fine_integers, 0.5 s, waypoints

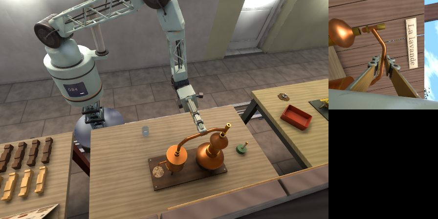R 720 638 389, 100 -2 5, -6 -32 94, 15. Base. Camera 1067 343 1027, -60 19 -78, 24 97 5
71998,63801,38879,14082,9853,14666,1461,0,0,0

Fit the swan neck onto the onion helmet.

72004,63817,37703,14060,9828,14703,901,1,10,0
